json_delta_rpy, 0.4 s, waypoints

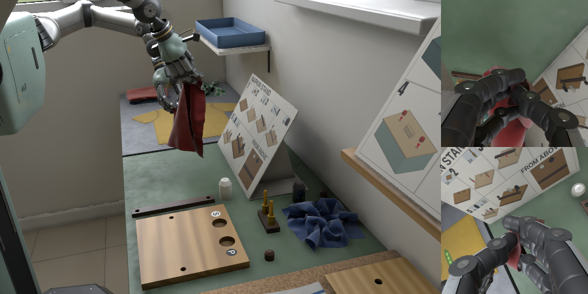R 568 68 350, 44 23 -87, -26 -89 -37, 0, tips 0 -6 145, 23 -4 144, 0 9 150, -23 -4 144. L 491 267 189, 19 -56 -81, 95 32 0, 0, tips 0 4 145, 23 2 144, 0 -12 148, -23 5 144. Base. Camera 561 -1077 662, 6 90 -43, 99 -9 -6

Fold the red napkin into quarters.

{"right": {"thumb": {"thumb_x": 0.0, "thumb_y": 11.1, "thumb_z": -5.5}, "index": {"index_x": 0.0, "index_y": 0.4, "index_z": 0.7}, "middle": {"middle_x": 0.0, "middle_y": -14.6, "middle_z": -6.0}, "ring": {"ring_x": 0.0, "ring_y": -0.7, "ring_z": -0.4}}, "left": {"position": {"x": -3.1, "y": 7.3, "z": -5.8}, "rotation": {"roll": 0.0, "pitch": 0.1, "yaw": 0.0}, "thumb": {"thumb_x": 0.0, "thumb_y": -11.1, "thumb_z": -5.7}, "index": {"index_x": 0.0, "index_y": -0.3, "index_z": -0.3}, "middle": {"middle_x": 0.0, "middle_y": 11.0, "middle_z": -4.2}, "ring": {"ring_x": 0.0, "ring_y": 0.3, "ring_z": -0.2}}, "base": {"forward": 0.0, "left": 0.1, "turn_left": 0.0}}
